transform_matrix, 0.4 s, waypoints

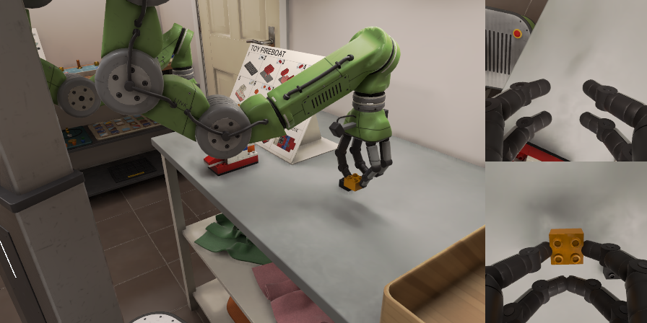R 375 -435 79, -1 0 -100, 36 93 -1, 25, tips 18 -19 146, 18 22 146, -18 5 141, -18 -5 141. L 410 115 76, 0 0 -100, 99 17 0, 30, tips 19 23 146, 18 -23 146, -18 -22 146, -18 23 146. Base. Camera -314 -684 469, 69 58 -44, 61 -79 -7
right matrix: -0.933 0.359 -0.009 0.375 0.359 0.933 -0.002 -0.435 0.007 -0.005 -1.000 0.079; gripper: 0.025; thumb: 0.018 -0.019 0.146; index: 0.018 0.022 0.146; middle: -0.018 0.005 0.141; ring: -0.018 -0.005 0.141
left matrix: -0.172 0.985 0.002 0.410 0.985 0.172 0.001 0.115 0.001 0.002 -1.000 0.076; gripper: 0.030; thumb: 0.019 0.023 0.146; index: 0.018 -0.023 0.146; middle: -0.018 -0.022 0.146; ring: -0.018 0.023 0.146
base: 0.000 0.000 0.000

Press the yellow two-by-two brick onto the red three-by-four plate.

right matrix: -0.933 0.360 -0.005 0.458 0.360 0.933 0.008 -0.295 0.008 0.006 -1.000 0.114; gripper: 0.010; thumb: 0.018 0.007 0.135; index: 0.018 -0.015 0.129; middle: -0.018 -0.013 0.130; ring: -0.018 0.013 0.131
left matrix: -0.172 0.985 0.001 0.410 0.985 0.172 0.000 0.116 0.000 0.001 -1.000 0.076; thumb: 0.018 0.023 0.146; ring: -0.018 0.022 0.146
